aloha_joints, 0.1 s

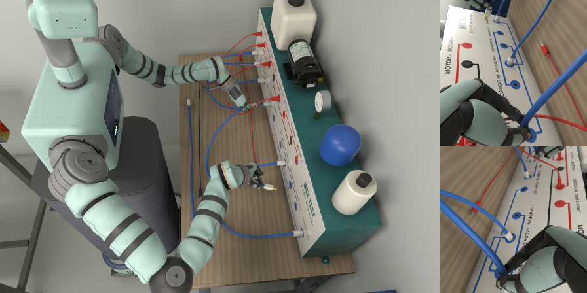R joints 54 60 -62 118 48 -59 22, 502 -151 148, 51 -23 -83, 42 91 0, 1, tips 12 28 105, 14 45 106, 6 38 53. L joints 24 27 -14 116 58 -90 -15, 504 174 149, 50 24 -83, -42 91 0, 1, tips 14 -28 105, 17 -46 106, 6 -38 53. Torso joints 294. Base. Camera 335 -593 1011, 5 57 -82, 100 -8 0
[0.416, 0.465, -0.247, 2.032, 1.013, -1.572, -0.263, 0.01, 0.014, -0.028, 0.105, 0.017, -0.046, 0.106, 0.006, -0.038, 0.053, 0.942, 1.048, -1.090, 2.063, 0.844, -1.025, 0.378, 0.01, 0.012, 0.028, 0.105, 0.014, 0.045, 0.106, 0.006, 0.038, 0.053, 0.294, 0.000, 0.000, 0.000]

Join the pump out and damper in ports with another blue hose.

[0.425, 0.505, -0.255, 1.941, 1.141, -1.462, -0.470, 0.00, 0.014, -0.043, 0.100, 0.016, -0.031, 0.100, 0.006, -0.037, 0.053, 0.977, 1.025, -1.151, 1.965, 0.900, -0.841, 0.153, 0.00, 0.014, 0.045, 0.099, 0.017, 0.030, 0.100, 0.006, 0.038, 0.053, 0.294, 0.000, 0.000, 0.000]
